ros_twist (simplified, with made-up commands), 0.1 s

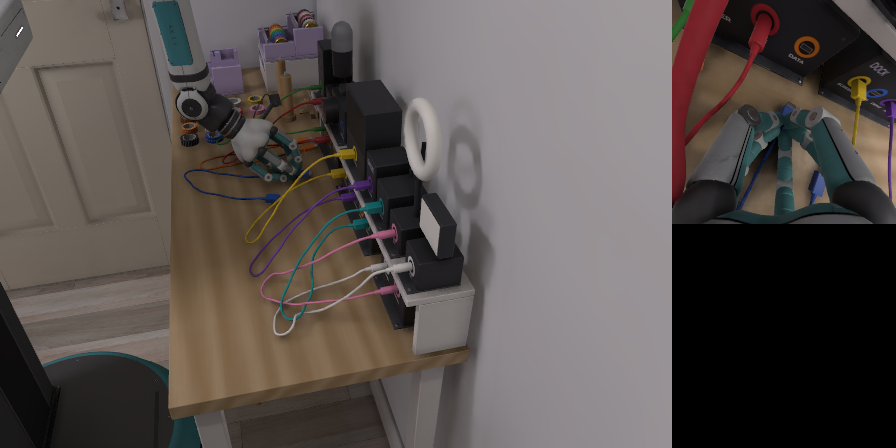R 604 185 22, 72 -17 -67, -42 -88 -23, 10, tips 0 -13 145, 11 -4 143, 8 10 144, -6 11 144, -11 -5 144. Base. Camera 470 -896 682, 16 78 -60, 98 -22 -2

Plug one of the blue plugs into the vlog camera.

twist: {linear: {x: -0.004, y: -0.001, z: 0.042}, angular: {x: 0.00, y: 0.00, z: 0.00}}
gripper: {position: 0.000}
thumb: {thumb_x: 0.000, thumb_y: 0.000, thumb_z: 0.000}
index: {index_x: 0.000, index_y: 0.000, index_z: 0.000}
middle: {middle_x: 0.000, middle_y: 0.000, middle_z: 0.000}
ring: {ring_x: 0.000, ring_y: 0.000, ring_z: 0.000}
little: {little_x: 0.000, little_y: 0.000, little_z: 0.000}
cmd_vel: {linear: {x: 0.000, y: 0.000}, angular: {z: 0.00}}
